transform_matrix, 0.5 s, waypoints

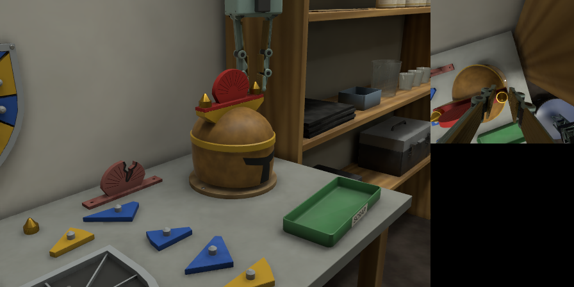R 714 444 238, 0 0 -100, -42 -91 0, 33. Camera 49 1241 420, 68 -67 -32, -71 -71 -3
matrix: 0.909 -0.418 -0.003 0.714 -0.418 -0.909 0.002 0.444 -0.004 0.000 -1.000 0.238; gripper: 0.033

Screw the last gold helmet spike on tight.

matrix: 0.669 -0.744 -0.002 0.712 -0.744 -0.669 0.003 0.440 -0.004 0.000 -1.000 0.238; gripper: 0.015
